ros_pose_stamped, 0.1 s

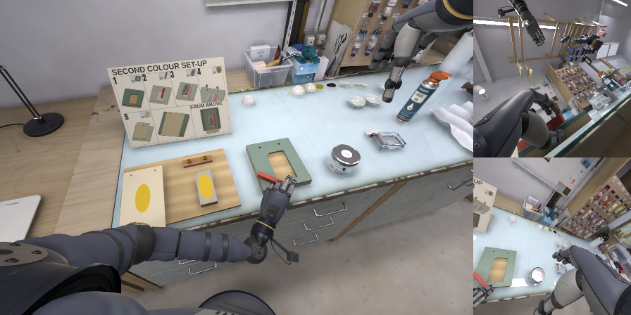R 537 -151 422, 0 0 -100, 100 0 0, 96, tips 15 -12 123, 21 106 124, 4 106 125, -13 107 122, -28 104 102. L 503 -54 44, 91 -22 -34, -33 9 -94, 35, tips 15 -21 124, 23 -72 126, 7 -72 125, -10 -40 66, -21 -39 59. Base. Camera 124 20 619, 61 16 -77, 26 -97 0
right_pose: {position: {x: 0.5370, y: -0.1507, z: 0.4221}, orientation: {x: -0.707, y: -0.707, z: 0.000, w: 0.000}}
right_gripper: {position: 0.0960}
right_thumb: {thumb_x: 0.0149, thumb_y: -0.0120, thumb_z: 0.1231}
right_index: {index_x: 0.0211, index_y: 0.1056, index_z: 0.1242}
right_middle: {middle_x: 0.0039, middle_y: 0.1063, middle_z: 0.1253}
right_ring: {ring_x: -0.0125, ring_y: 0.1067, ring_z: 0.1216}
right_little: {little_x: -0.0282, little_y: 0.1044, little_z: 0.1022}
left_pose: {position: {x: 0.5025, y: -0.0541, z: 0.0436}, orientation: {x: -0.503, y: 0.646, z: -0.450, w: 0.355}}
left_gripper: {position: 0.0354}
left_thumb: {thumb_x: 0.0151, thumb_y: -0.0214, thumb_z: 0.1245}
left_index: {index_x: 0.0234, index_y: -0.0718, index_z: 0.1255}
left_middle: {middle_x: 0.0065, middle_y: -0.0718, middle_z: 0.1250}
left_ring: {ring_x: -0.0101, ring_y: -0.0400, ring_z: 0.0660}
left_little: {little_x: -0.0212, little_y: -0.0394, little_z: 0.0593}
base: {forward: 0.0000, left: 0.0000, turn_left: 0.000}

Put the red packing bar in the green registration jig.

right_pose: {position: {x: 0.5369, y: -0.1505, z: 0.4222}, orientation: {x: -0.707, y: -0.707, z: 0.000, w: 0.000}}
left_pose: {position: {x: 0.4958, y: -0.0519, z: 0.0463}, orientation: {x: -0.505, y: 0.650, z: -0.445, w: 0.354}}
left_gripper: {position: 0.0359}
left_thumb: {thumb_x: 0.0152, thumb_y: -0.0214, thumb_z: 0.1245}
left_middle: {middle_x: 0.0064, middle_y: -0.0716, middle_z: 0.1249}
left_ring: {ring_x: -0.0102, ring_y: -0.0399, ring_z: 0.0659}
left_little: {little_x: -0.0216, little_y: -0.0395, little_z: 0.0586}
